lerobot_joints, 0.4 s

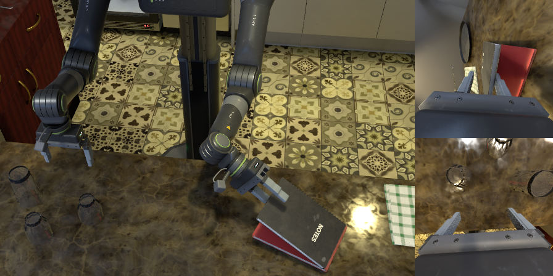R joints 48 11 68 13 -115 8, 641 -235 130, 0 0 -100, 0 -100 0, 110. L joints 41 1 58 -56 -82 -13, 690 335 108, 33 81 -48, -18 -45 -88, 46. Torso joints 916. Camera 1482 296 1175, -67 -12 -73, -15 99 -2
{"right_j1.pos": 48.0, "right_j2.pos": 11.2, "right_j3.pos": 68.5, "right_j4.pos": 13.4, "right_j5.pos": -115.1, "right_j6.pos": 8.2, "right_grip.pos": 100, "left_j1.pos": 40.9, "left_j2.pos": 0.6, "left_j3.pos": 58.0, "left_j4.pos": -55.7, "left_j5.pos": -82.4, "left_j6.pos": -12.6, "left_grip.pos": 42, "t1.pos": 915.8}

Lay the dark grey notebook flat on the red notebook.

{"right_j1.pos": 48.0, "right_j2.pos": 11.2, "right_j3.pos": 68.5, "right_j4.pos": 13.4, "right_j5.pos": -115.1, "right_j6.pos": 8.2, "right_grip.pos": 100, "left_j1.pos": 41.4, "left_j2.pos": 1.9, "left_j3.pos": 57.7, "left_j4.pos": -48.9, "left_j5.pos": -83.5, "left_j6.pos": -13.9, "left_grip.pos": 98, "t1.pos": 915.8}
